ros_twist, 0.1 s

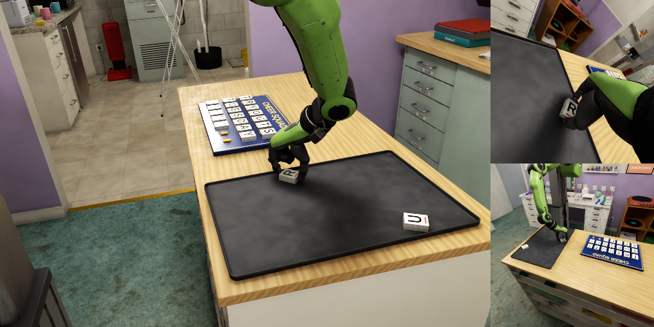R 179 -574 899, 10 -10 -99, 73 69 0, 21, tips 14 22 125, 15 72 125, 7 44 73, -10 40 65. Base. Camera -545 -337 1344, 86 -16 -48, -22 -97 -7

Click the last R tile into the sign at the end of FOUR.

twist: {linear: {x: 0.001, y: 0.001, z: 0.025}, angular: {x: 0.15, y: 0.07, z: 0.09}}
gripper: {position: 0.005}
thumb: {thumb_x: 0.000, thumb_y: 0.000, thumb_z: 0.000}
index: {index_x: 0.000, index_y: 0.000, index_z: 0.000}
middle: {middle_x: 0.000, middle_y: 0.000, middle_z: 0.000}
ring: {ring_x: 0.000, ring_y: 0.000, ring_z: -0.011}
cmd_vel: {linear: {x: 0.000, y: 0.000}, angular: {z: 0.00}}
